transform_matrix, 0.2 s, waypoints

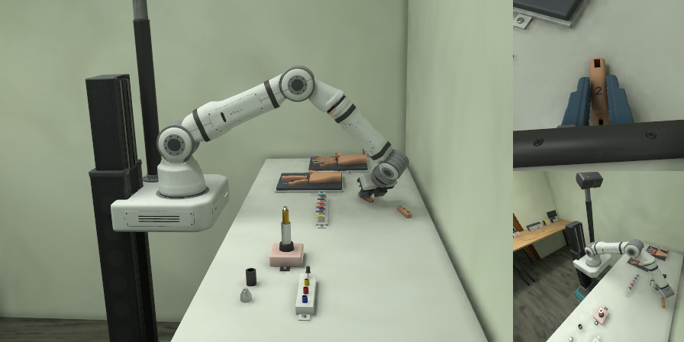R 628 185 22, -34 72 -61, 90 43 0, 16. Base. Camera 561 -1678 581, -15 96 -25, 99 14 -4
matrix: -0.266 0.902 -0.339 0.628 0.550 0.431 0.715 0.185 0.792 0.004 -0.611 0.022; gripper: 0.016
base: 0.000 0.000 0.000

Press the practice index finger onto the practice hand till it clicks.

matrix: -0.266 0.902 -0.339 0.628 0.550 0.431 0.715 0.185 0.792 0.004 -0.611 0.024; gripper: 0.000
base: 0.000 0.000 -0.001
